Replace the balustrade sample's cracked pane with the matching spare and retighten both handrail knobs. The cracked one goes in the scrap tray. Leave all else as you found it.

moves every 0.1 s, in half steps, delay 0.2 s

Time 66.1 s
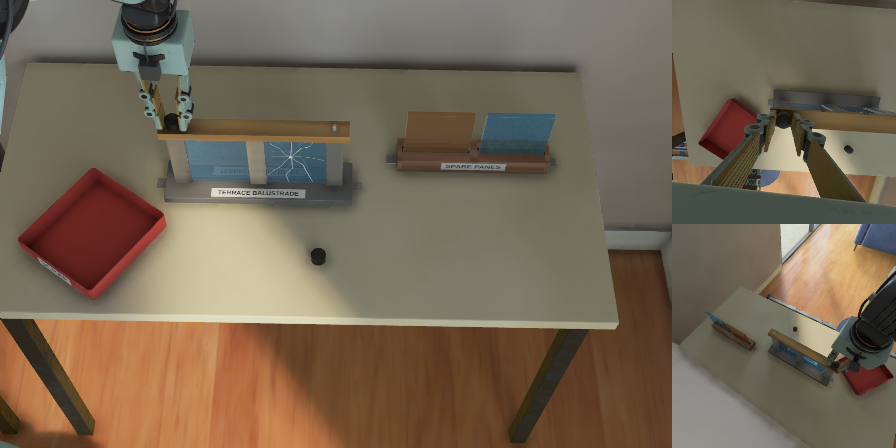C559 R426846521500600500599500490030e399681439

hold
R500500500502498501494
hold
hold
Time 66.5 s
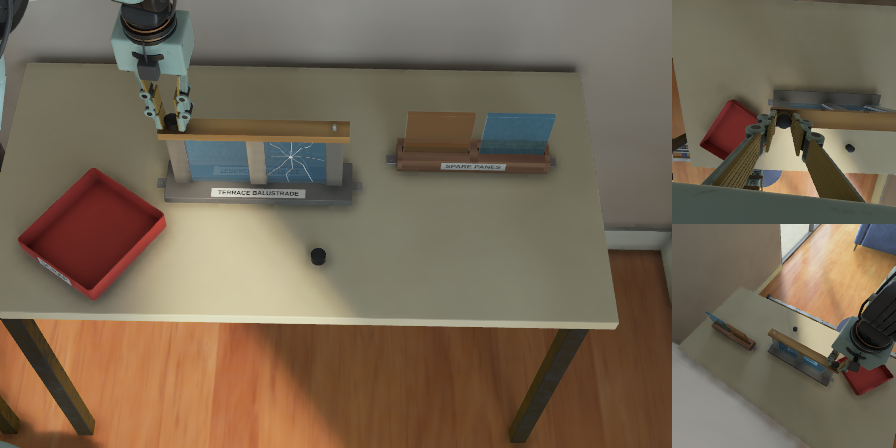C559 R426846521500600500599500489029e399681439

hold
R500500500500466500500
R500500500500432500500
R500500500500418500500
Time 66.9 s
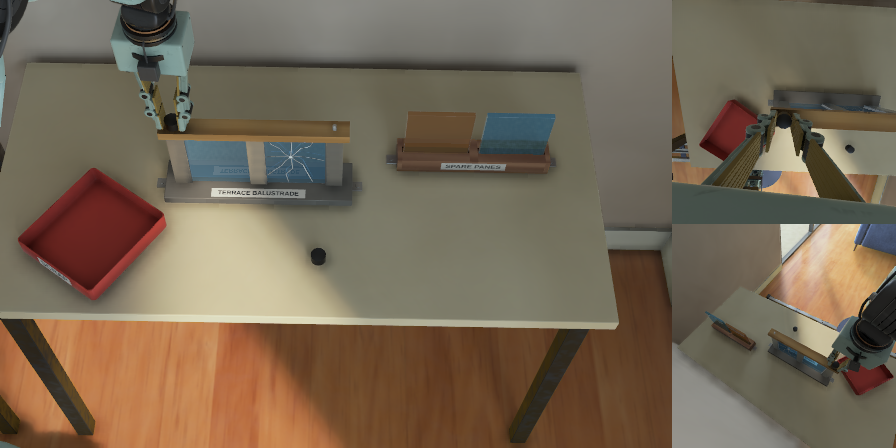C559 R426846521500600500600500493029e399681439

R500500500500418500500
R500500500500420500500
R500500500500420500500
R500500500498420499500
